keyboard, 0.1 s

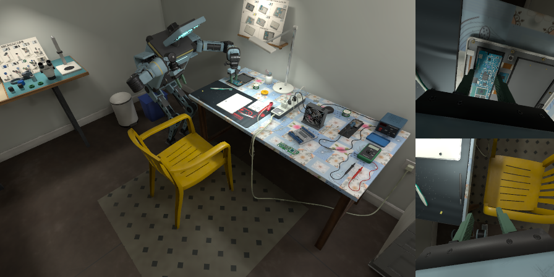R -244 860 1586, 31 94 -17, -49 1 -87, 50. L 165 1011 1883, -1 100 3, 76 -1 65, 46. Base. Camera 1035, -4 66 75, 100 6 0

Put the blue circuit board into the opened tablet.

L> f2 x10
